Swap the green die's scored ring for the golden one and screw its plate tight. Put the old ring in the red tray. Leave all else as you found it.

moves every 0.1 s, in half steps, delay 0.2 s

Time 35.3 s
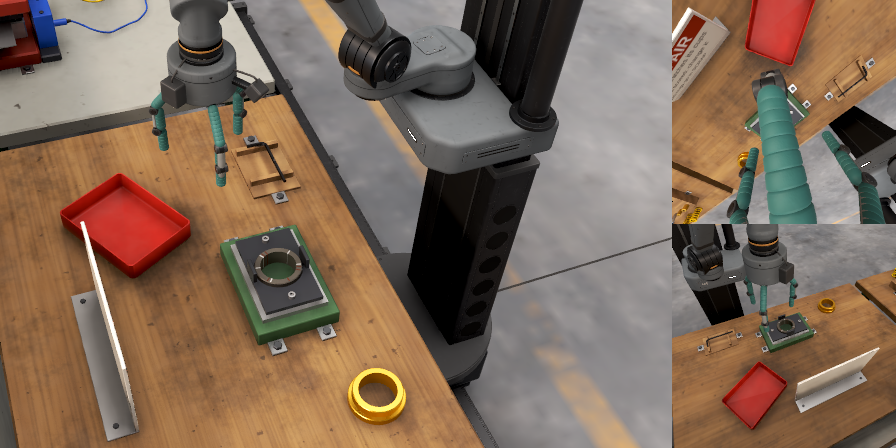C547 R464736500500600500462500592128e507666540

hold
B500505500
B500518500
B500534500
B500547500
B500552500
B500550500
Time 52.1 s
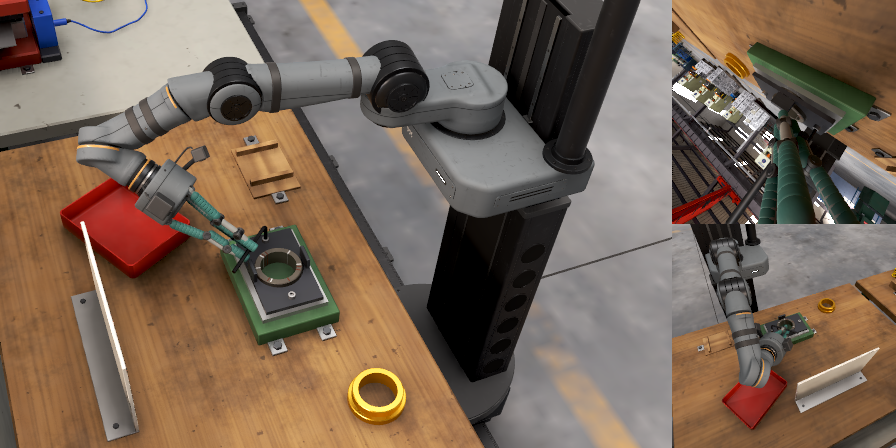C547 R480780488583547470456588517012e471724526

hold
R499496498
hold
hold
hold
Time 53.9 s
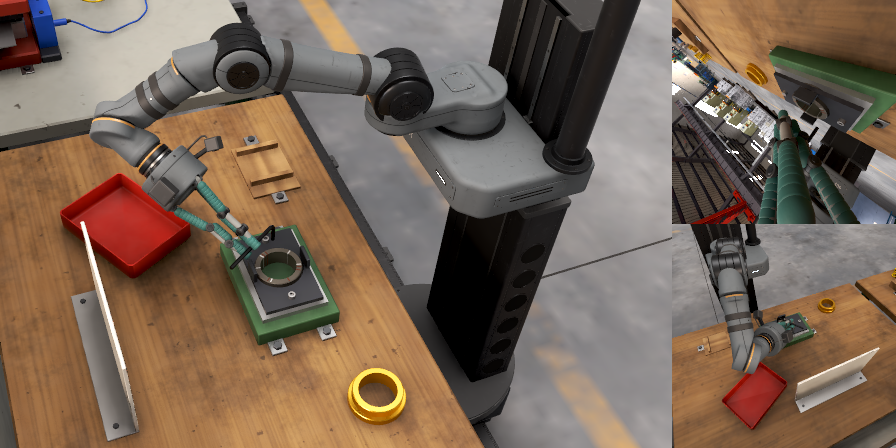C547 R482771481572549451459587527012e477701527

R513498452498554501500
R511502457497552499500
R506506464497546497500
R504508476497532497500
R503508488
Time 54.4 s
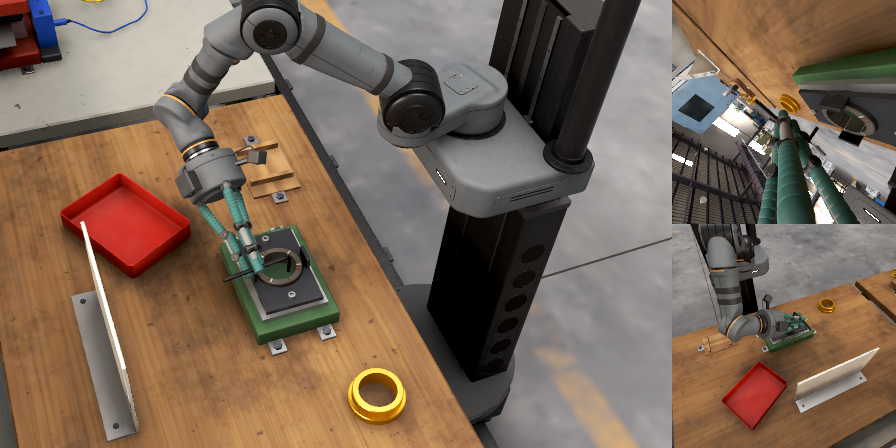C547 R484772469539548422477588542012e490688529

R500506496
R499504498
hold
hold
hold
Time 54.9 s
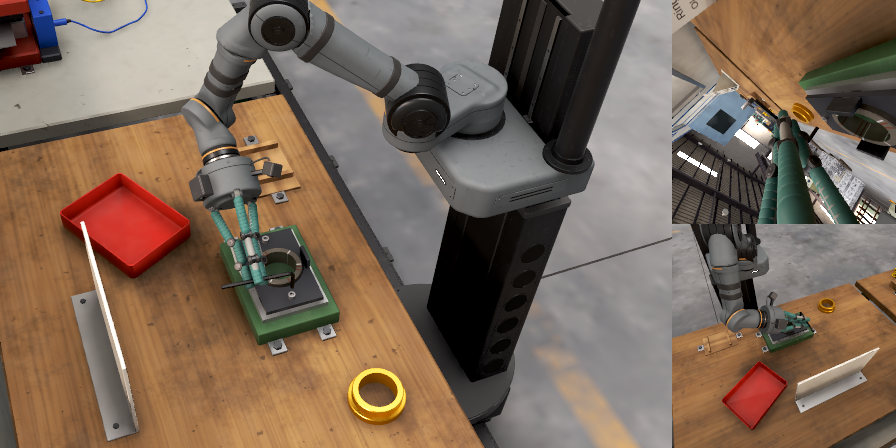C547 R485773466532547418482588543012e490688529

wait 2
R500504500
R497510499499496498500
R497518499500494496500
R499522498502492495500
R500520500
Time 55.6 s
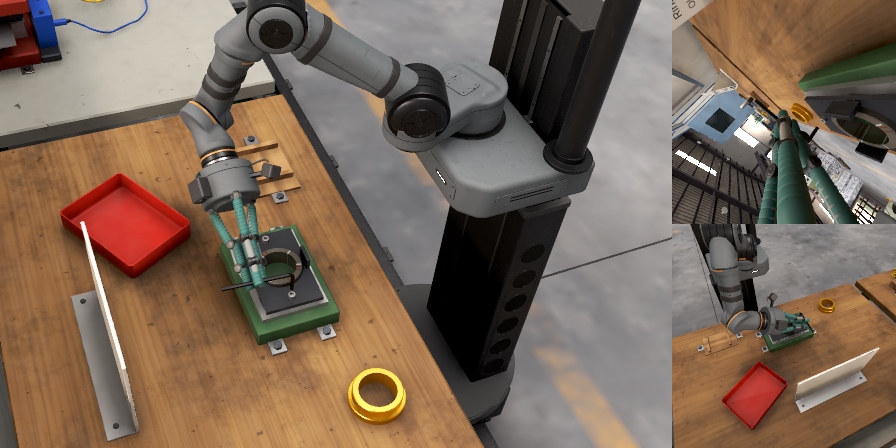C547 R485775466534546418481589543012e489689528

R500514500
R500510500
R500508500
hold
hold
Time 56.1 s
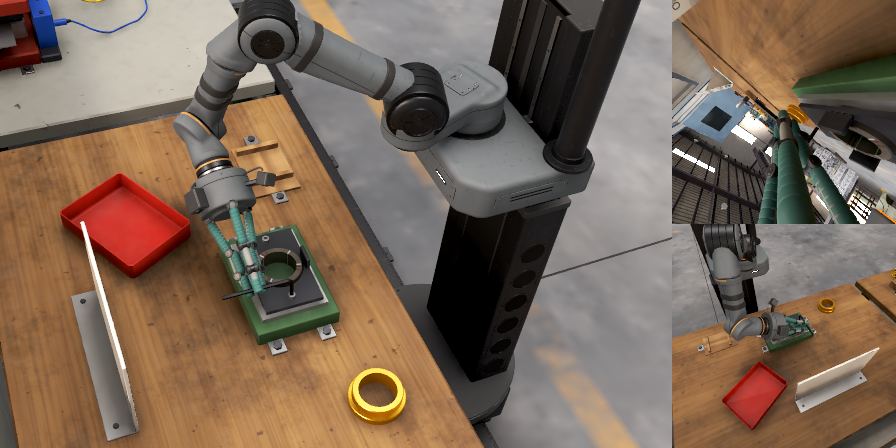C547 R485779466537546420482589543012e486694528

hold
hold
hold
R498498501
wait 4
R498500501
hold
hold
R498504501500498500500
R499506498500496500500
R500506491500492500500
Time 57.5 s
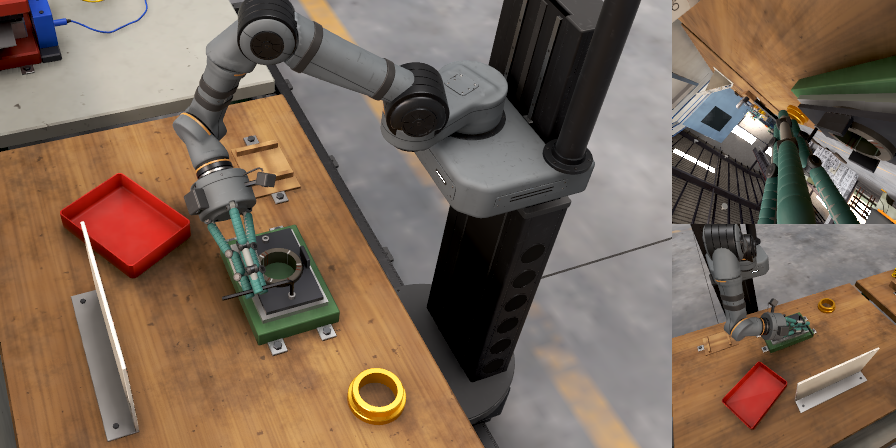C547 R485779466538546420482589543012e486694528

R503502483501486502500
R507500477501480502500
R508500474498480501500
R507500477498488501500
R506500480498496501500
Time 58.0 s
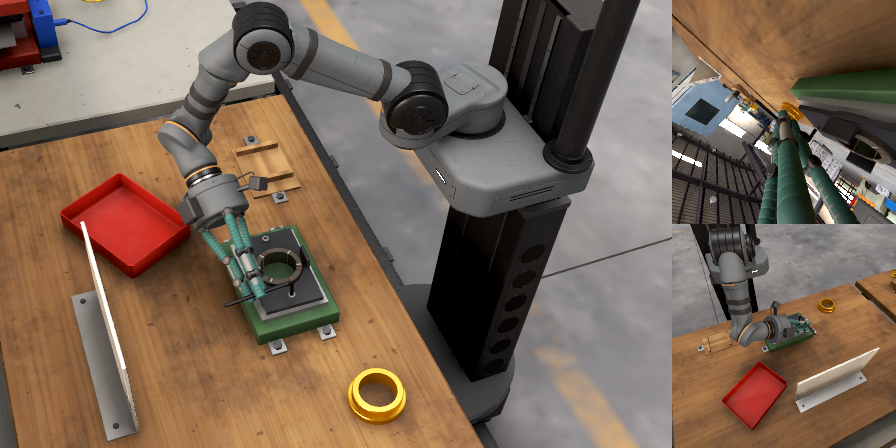C547 R485780464547547426477588541012e484696524

hold
hold
R508500479497484499500
R513500475497468499500
R514500474500462500500
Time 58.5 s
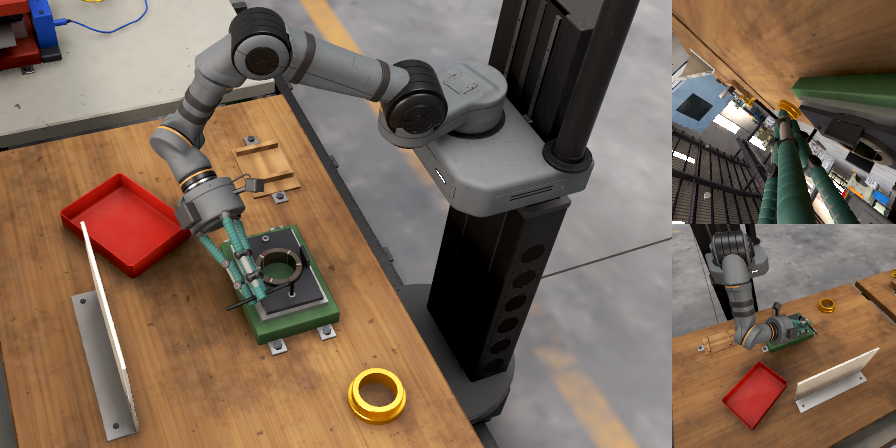C547 R486780463553547430474588539012e482699521

R515500476498466501500
R516500477496466502500
R518500481496466500500
R519500483497466499500
R516500486498466501500
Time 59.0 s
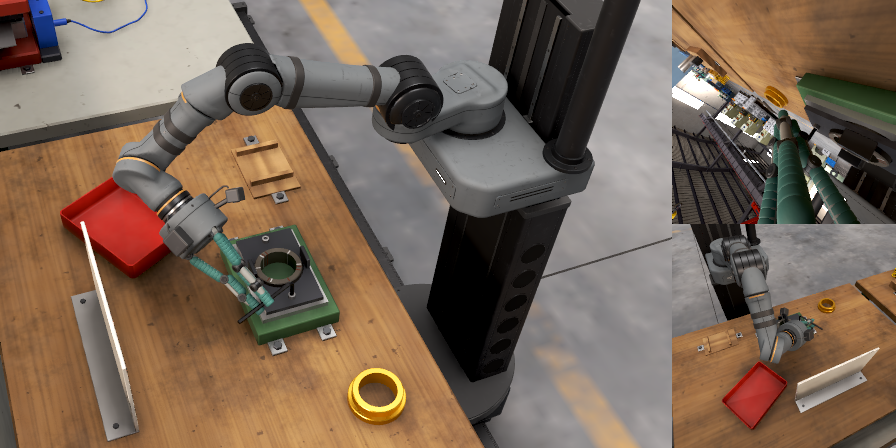C547 R489780459573547450463588530012e479708514

R513500490498470501500
R508500494497476499500
R507502497497480499500
R505502496497488499500
R503502497
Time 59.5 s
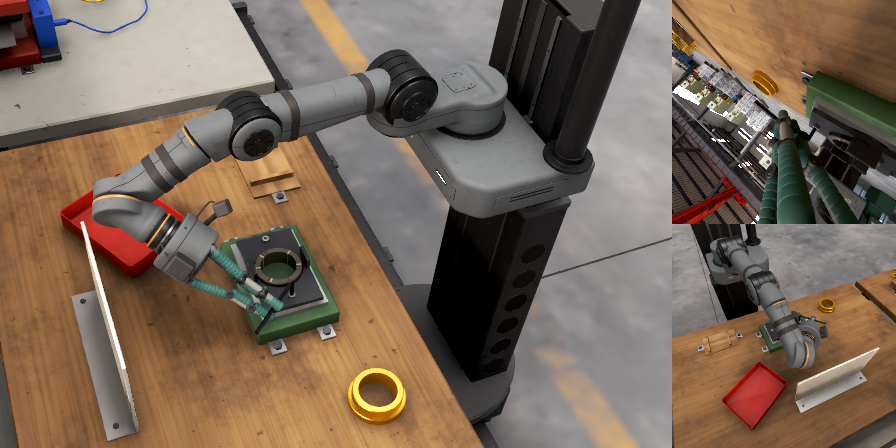C547 R492779457584547472456588518012e479725506

hold
hold
R496500502502506499500e495474513
R492500501504514498500
R490496502506512499500
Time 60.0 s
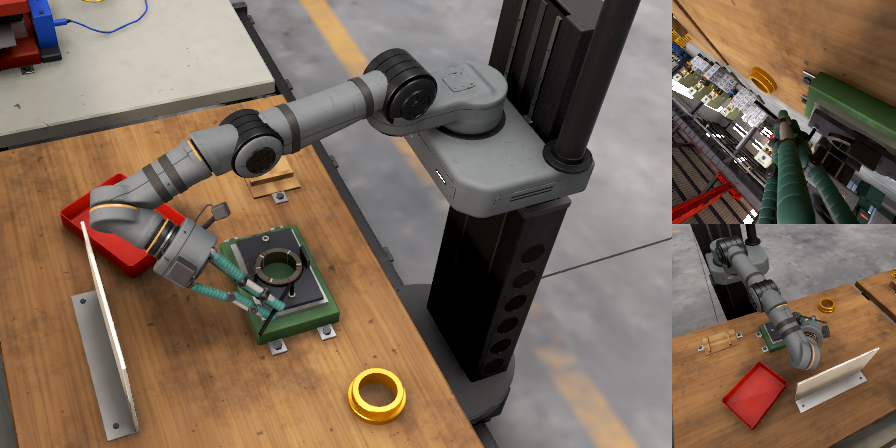C547 R493780457585546474457589517012e479732505

R494492501506506499500
R499490498503502501500
R500490500496500502500
R501492502
hold
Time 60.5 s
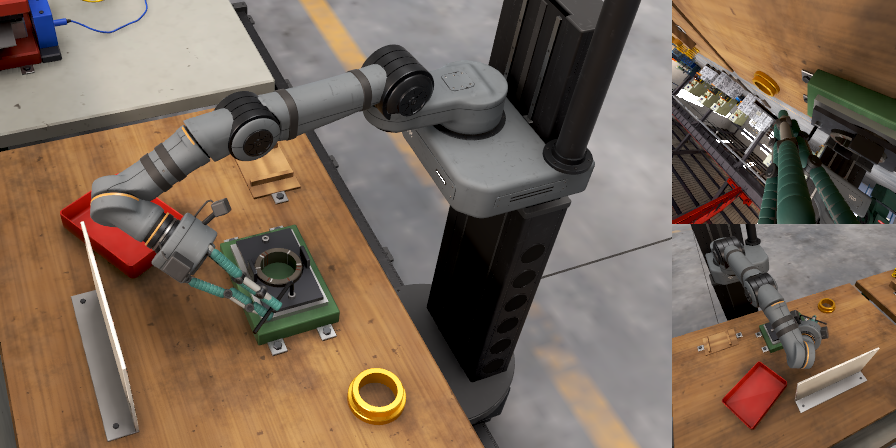C547 R492778457583547470458588522012e479726507

hold
hold
hold
hold
hold
hold
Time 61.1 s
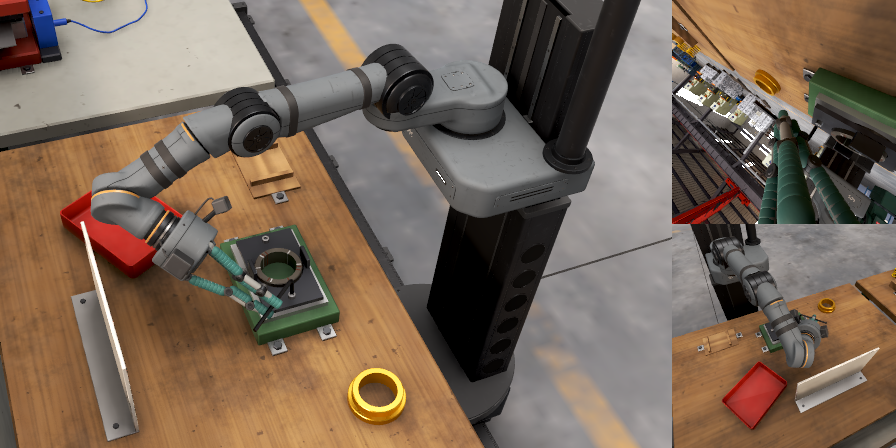C547 R492777457583547470458588521012e479725508

hold
R499496503
R498494505500502500500
R495492509501514502500e498454538
R494492511502528505500e502418563
R489492518503540507500e509398573
R488492521503550507500e515392577
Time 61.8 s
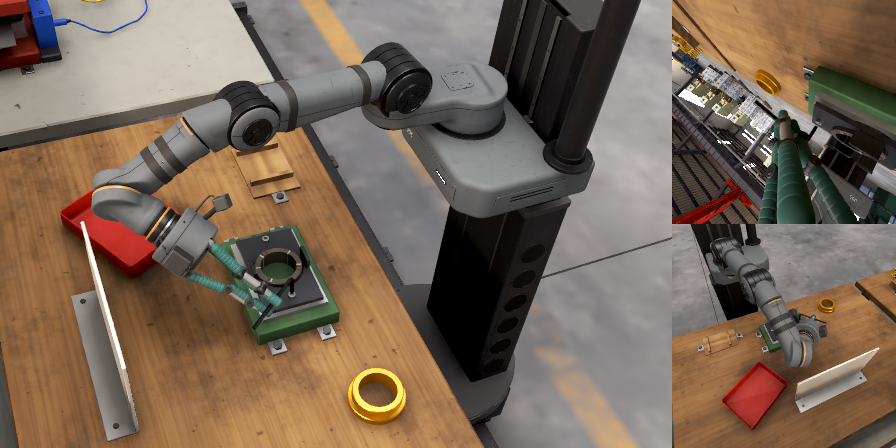C547 R492777457582547467458588523012e478721511

R487494524502556505500e522396578
R486492528502558504500
R485492529499556503500
R485492529498554501500
R486494528497554499500
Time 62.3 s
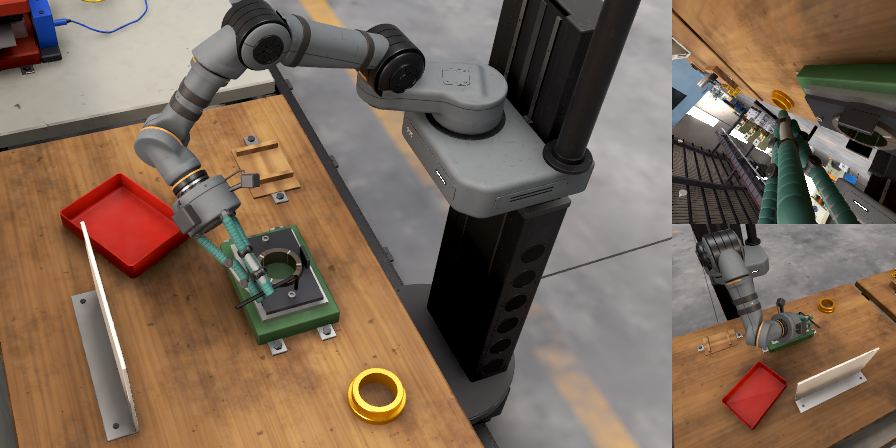C547 R488775464553551432471586542012e484691534

R487494525495552498500
R489496525495544498500
R490496518497530497500
R493498510497518497500
hold
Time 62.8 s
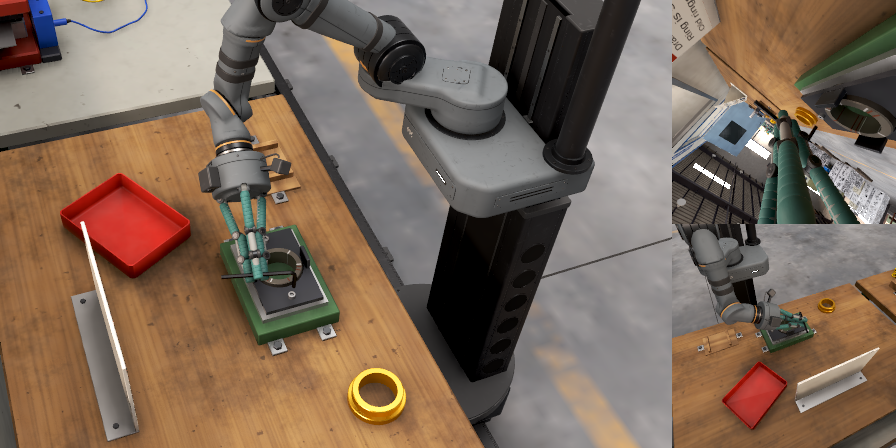C547 R485773471517548414492588547012e490682543

hold
hold
hold
hold
hold
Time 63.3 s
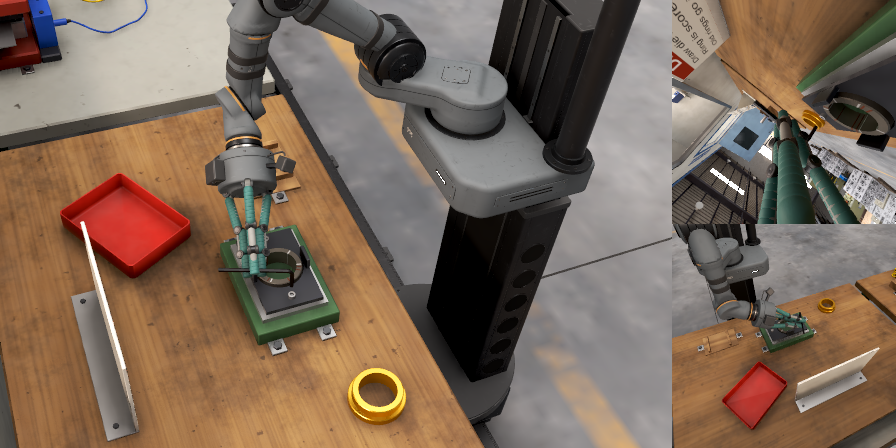C547 R484773471513547413495588546012e490682544

R500504500
R499510498500498500500
R499518498501496497500
R499522498
R499520498
R502516499
R500510500
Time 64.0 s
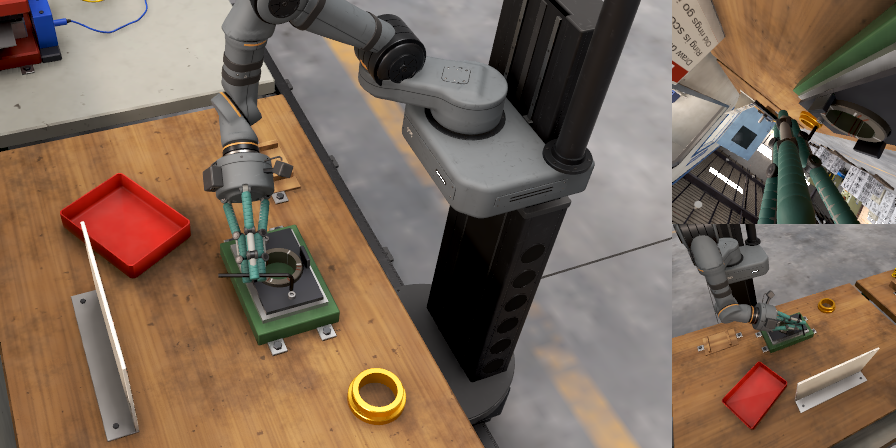C547 R484777471516547413496588547012e487686542

R500506500
hold
hold
hold
hold
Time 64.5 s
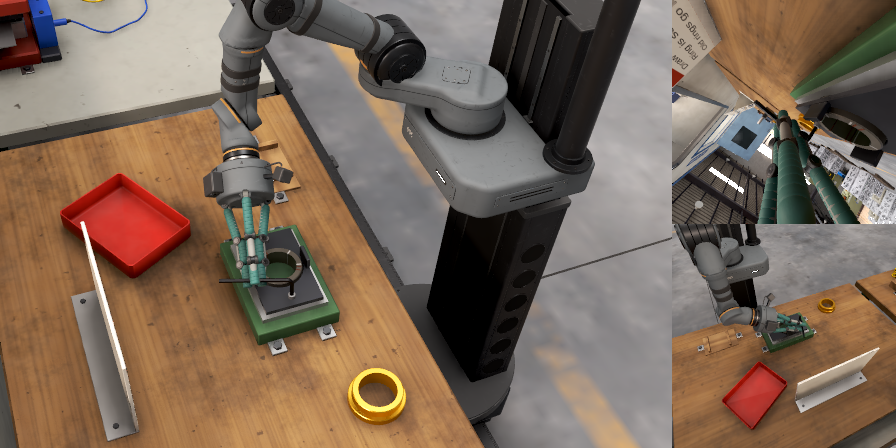C547 R484779471516547413496588547012e486688542

R498500501500498500500
hold
hold
hold
R499502494501490502500
R499504487500478500500
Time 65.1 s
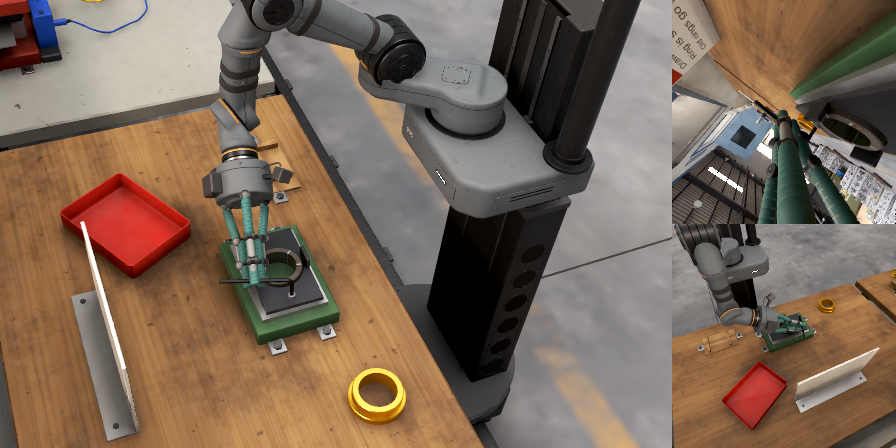C547 R484779471517547413496588547012e486688542

R500504485500472500500
R500504487500476500500
R498504496500494500500
R496502506499510498500
R496496506501512497500
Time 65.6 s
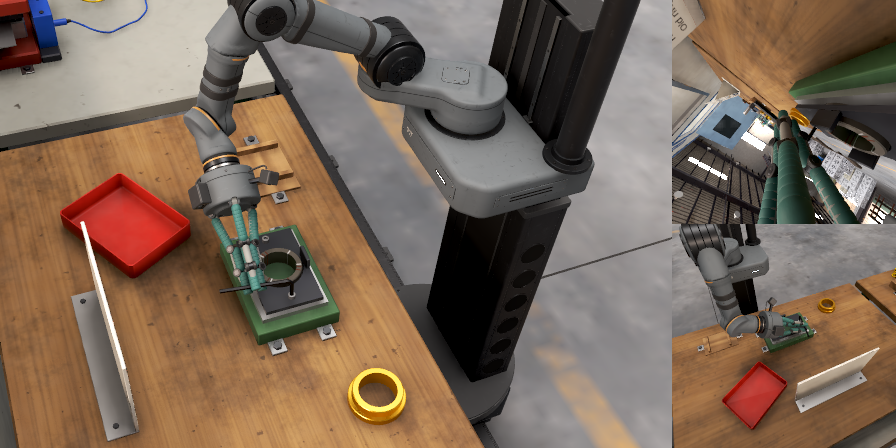C547 R484780468533547418488588546012e483692539

R497492503
R497488499
R498488501498500501500
R501492502
hold
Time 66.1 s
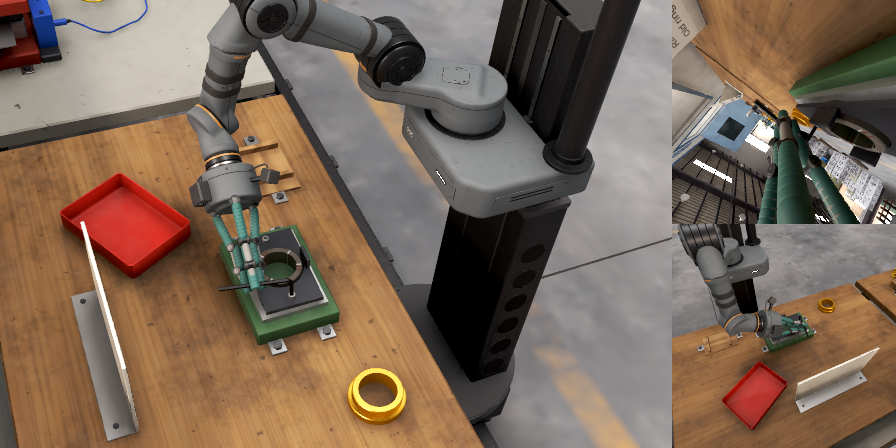C547 R484778469529547417492588547012e484690541

hold
hold
hold
hold
R500492500
R497484499
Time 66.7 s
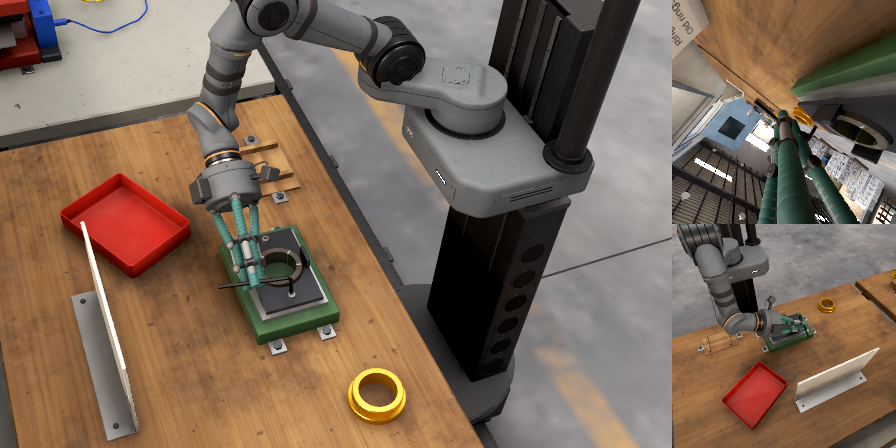C547 R484778469529546416492588546012e484690541

R494474501
R489468500502502495500
R481466502518518461500
R475470503532534426500
R469472503536538415500
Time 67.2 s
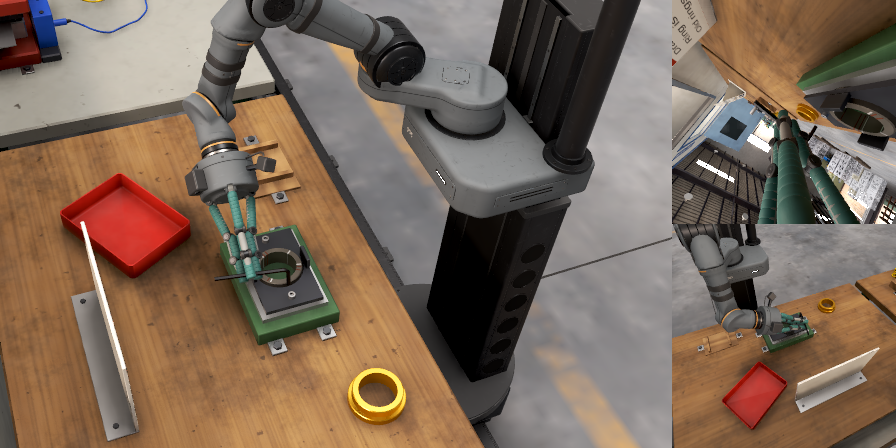C547 R481771469530547417504586551012e486685542

R467474504535536423500
R470476511536534429500
R476480520537534431500
R484488533538532434500
R491496548539532436500
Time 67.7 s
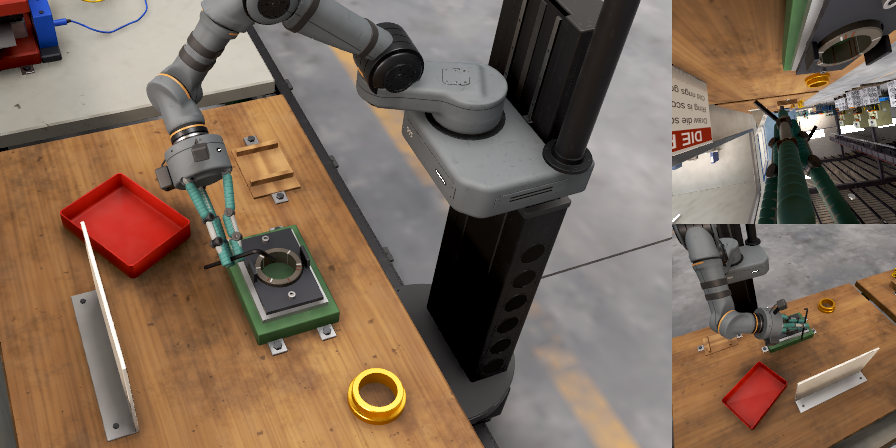C547 R474764472538551423570538560012e484685542

R494500555540532438500
R495500557541530440500
R495500557542528443500
R495502557541530446500
R496502559543530450500
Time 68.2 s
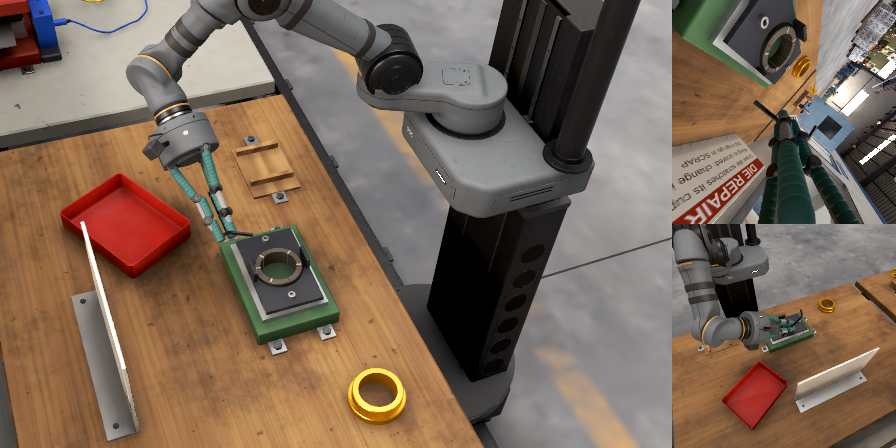C547 R471764486547555431588472538012e481686547

R496500559544530452500
R495500557544530456500
R495502557544528460500
R495502557545528464500
R495502557544530467500
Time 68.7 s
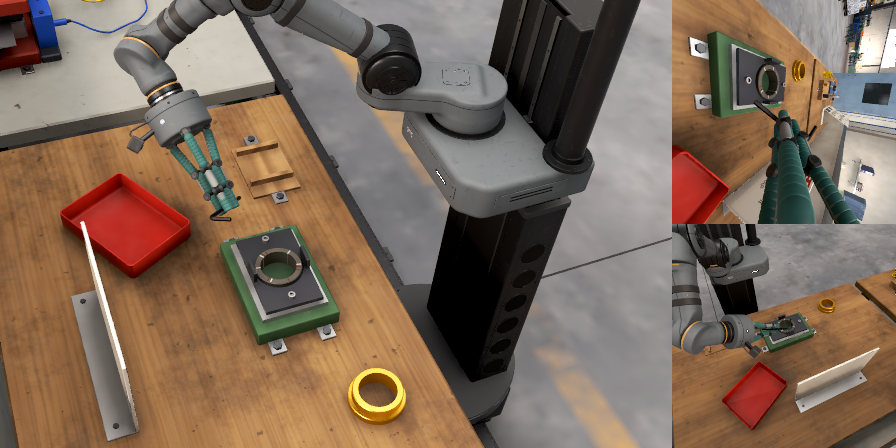C547 R470764502553559440571430494012e480688552

R495500557544532471500
R494500560544534476500
R493502558544534480500
R493502558543534483500
R495502557542536485500
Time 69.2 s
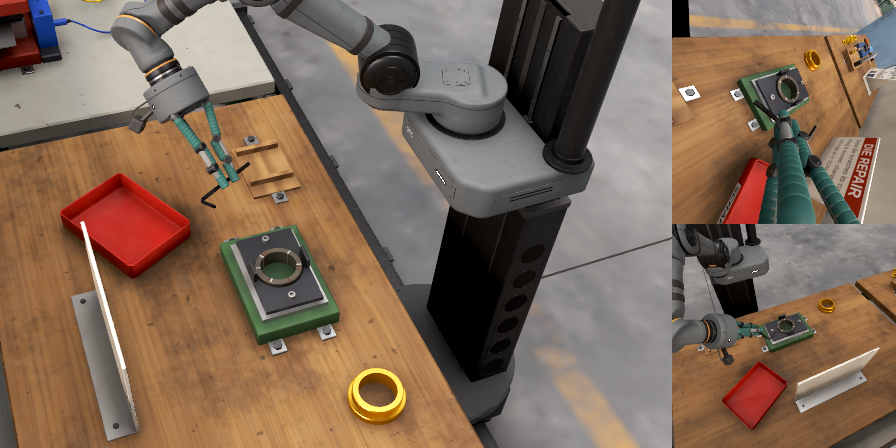C547 R469764516552568448546426450012e481686556

R493502558542538490500
R496504559541540494500
R497506556539540498500
R505512550536544501500
R514518546535546504500
